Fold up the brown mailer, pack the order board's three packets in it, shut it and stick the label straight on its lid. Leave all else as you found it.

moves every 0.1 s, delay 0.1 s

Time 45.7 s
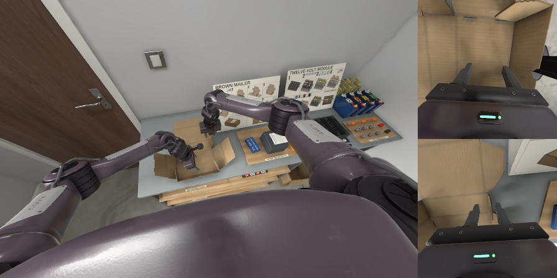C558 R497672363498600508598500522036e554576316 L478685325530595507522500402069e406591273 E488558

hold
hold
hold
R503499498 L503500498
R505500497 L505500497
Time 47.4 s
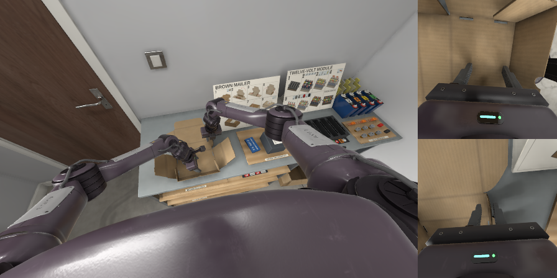C558 R498682363498600508597500523026e552581315 L481690325530595507523500403069e409594274 E488558

hold
R500499499500500500495
hold
R500500500500500500495
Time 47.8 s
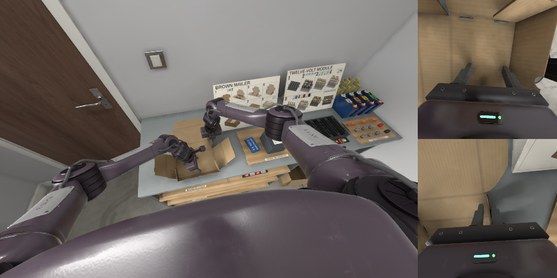C558 R498682363498600508597500523016e552580315 L481690325530595507523500403069e409594274 E488558

hold
R501499499500500500497
R501499499
R501499500500500500497
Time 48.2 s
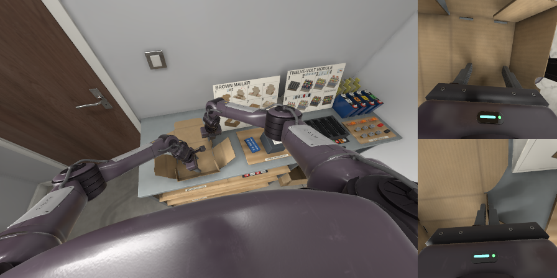C558 R498682363498600508597500523007e552581315 L481690325530595507523500403069e410594274 E488558

hold
R500499499
R500498498501500500500
R501496496502500500497
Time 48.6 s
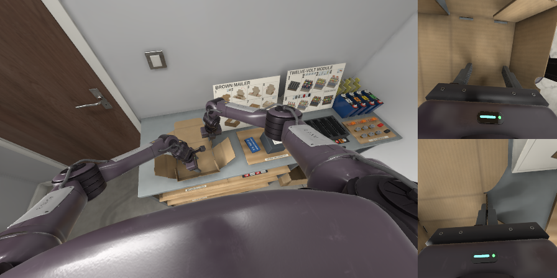C558 R498682363498600508597500523003e552580315 L481690325530595507523500403069e409594274 E488558

R502494493502500501500
R502492490502500501500e513496501
R502490486502500501504 L499507499
R502490483502499501500 L499507499
